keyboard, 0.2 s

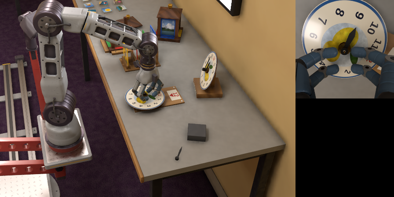R 8 1094 1377, 0 100 0, 77 1 63, 22, tips 18 -19 131, 18 19 131, -18 19 131, -18 -19 130. Camera 1132, 1 63 78, 100 -1 0

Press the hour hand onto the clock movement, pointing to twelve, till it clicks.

> a1 f1 s1 e2 x1
